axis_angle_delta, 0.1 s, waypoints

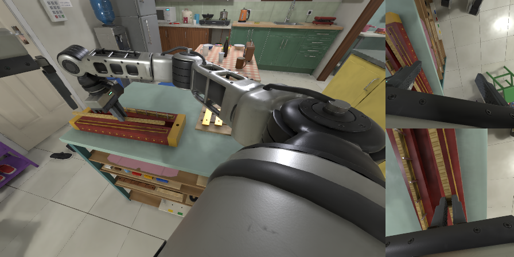R 548 -193 106, -4 -18 -98, -50 86 -14, 11. L 428 -20 275, 0 0 -100, 0 100 0, 110. Base. Head -51 44. Camera 92 -63 423, 45 -55 -70, -77 -63 0

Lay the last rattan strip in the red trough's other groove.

right position: 0.0 0.0 -2.1; rotation: 0.36 0.89 -0.27 0.1; gripper: 0.0
left position: 0.0 0.0 0.0
base: 0.0 0.0 0.0
head: 0.6 -0.3
